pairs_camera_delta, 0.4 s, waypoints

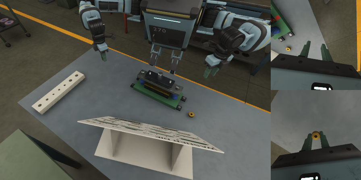R -204 -208 880, 1 60 80, 51 68 -52, 26. L 388 -82 711, 2 61 79, 94 -27 19, 37. Base. Camera 650, -2 -61 -79

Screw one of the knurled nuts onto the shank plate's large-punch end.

R: position x=+96 y=+30 z=-66 rotation rx=-0.5 ry=-14.6 rz=-19.2 grip=-26 | L: position x=+0 y=+0 z=+0
